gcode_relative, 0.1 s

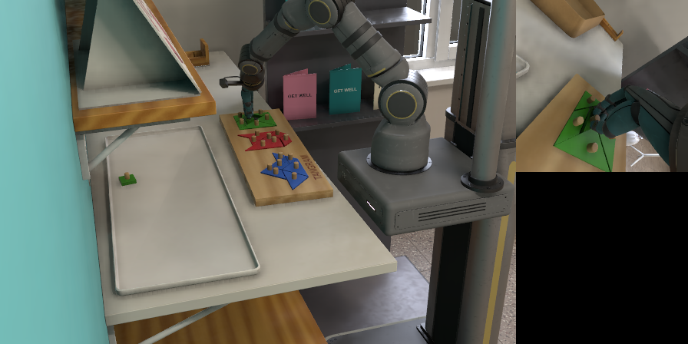R 310 -431 45, -1 1 -100, -22 -97 -1, 6, tips 13 29 104, 20 49 105, 5 46 105. Base. Camera 729 1294 736, -22 -87 -44, -96 26 -3

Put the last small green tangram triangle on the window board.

G91 G1 X0.4 Y0.9 Z-0.9 A0.0 B0.0 C0.0 S3.3
